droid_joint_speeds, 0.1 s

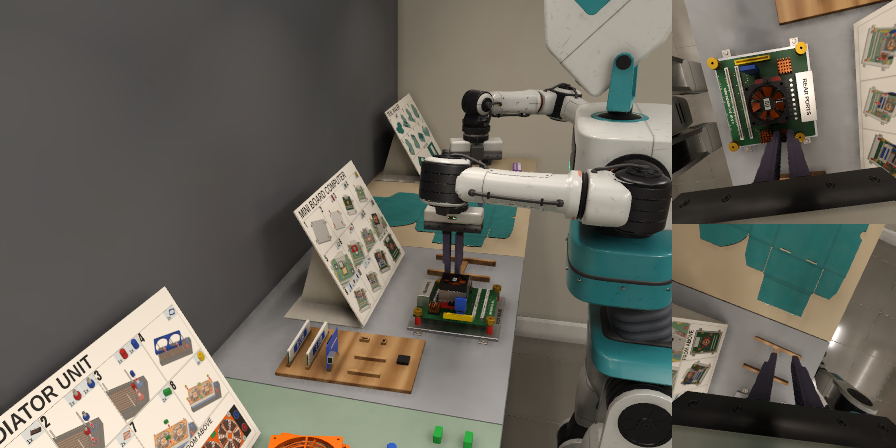R joints 96 71 -87 122 -84 96 128, 370 -310 168, 0 0 -100, -97 -23 0, 26. L joints 93 1 -102 91 93 -78 -1, 382 -64 66, -1 0 -100, 100 0 -1, 11. Torso joints 403. Base. Camera 190 1304 722, 31 -88 -36, -95 -32 -3

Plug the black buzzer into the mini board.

[0.00, 0.00, 0.00, 0.00, 0.00, 0.00, 0.00, 0.80, -0.04, 0.00, -0.03, -0.01, -0.04, 0.03, 0.00, 1.00, 0.000, 0.000, 0.000, 0.00]
